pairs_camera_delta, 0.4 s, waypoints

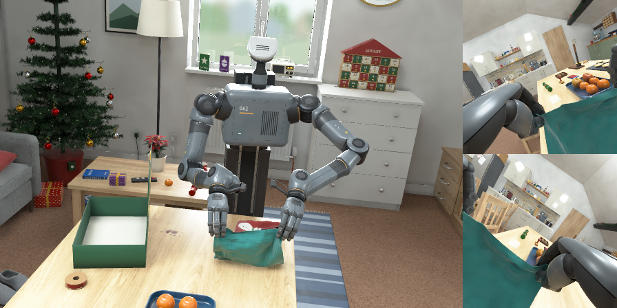R -34 261 1551, -1 99 -10, -5 -10 -99, 0, tips 14 46 121, 24 55 124, 6 58 125, -13 51 121. L 163 265 1542, -35 93 -8, -3 8 100, 0, tips 14 -47 120, 24 -54 124, 6 -55 124, -13 -49 121. Base. Camera 917, 7 -94 -34

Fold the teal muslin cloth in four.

R: position x=-4 y=+24 z=-24 rotation rx=-0.1 ry=+0.0 rz=+0.0 thumb thumb_x=+6 thumb_y=+22 thumb_z=-11 index index_x=-1 index_y=-16 index_z=-7 middle middle_x=+0 middle_y=-11 middle_z=-5 ring ring_x=+0 ring_y=+0 ring_z=+0 | L: position x=-3 y=+24 z=-24 rotation rx=-0.1 ry=-0.1 rz=+0.0 thumb thumb_x=+6 thumb_y=-21 thumb_z=-11 index index_x=-1 index_y=+16 index_z=-7 middle middle_x=+0 middle_y=+9 middle_z=-4 ring ring_x=+0 ring_y=+0 ring_z=+0 | base forward=+0 left=+0 turn_left=+0.0
